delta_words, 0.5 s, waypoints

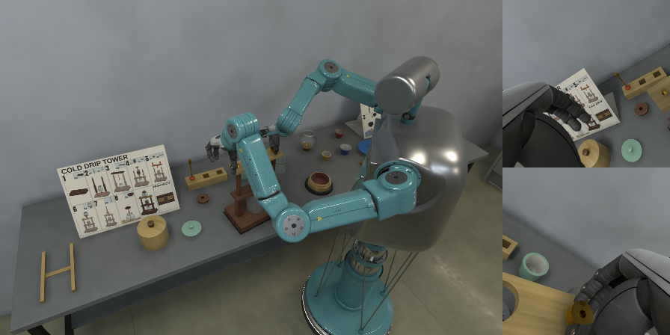R 105 777 1016, -1 100 -1, -15 0 99, 22, tips 14 27 124, 21 64 126, 4 63 125. L -76 657 777, 1 100 0, 70 0 -72, 74, tips 15 -2 124, 21 -91 126, 4 -91 125. Base. Camera 1104, 1 65 76, 100 -2 0

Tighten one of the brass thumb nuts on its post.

R right 1 cw 55 close 15t505519495i499487496m500496498 L right 0 open 1t500500500i500500500m500500500
